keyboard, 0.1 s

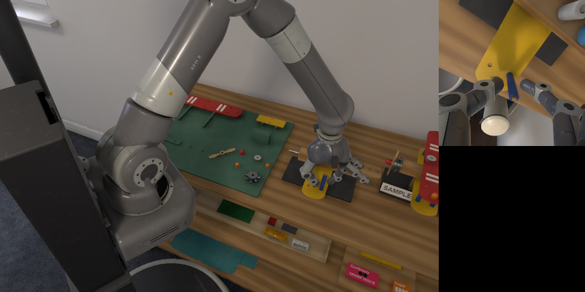R 307 757 671, 10 99 1, 99 -10 7, 24, tips 0 -24 176, 30 122 160, 0 23 178, -30 119 162. Base. Camera 1636, -1 67 74, 100 2 0

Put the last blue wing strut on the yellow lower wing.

> a2 r10
